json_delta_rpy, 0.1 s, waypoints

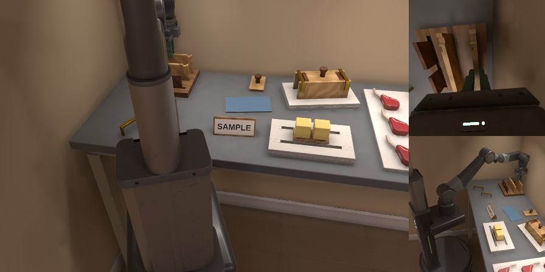R 783 -83 105, 0 0 -100, 92 -40 0, 11. Base. Camera -524 -8 704, 77 -12 -63, -18 -98 -4

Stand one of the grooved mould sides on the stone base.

{"arm": {"position": {"x": -38.1, "y": -27.9, "z": 64.0}, "rotation": {"roll": 0.0, "pitch": -0.1, "yaw": 0.0}, "grip": 0.00}, "base": {"forward": -0.3, "left": 0.1, "turn_left": 0.0}}
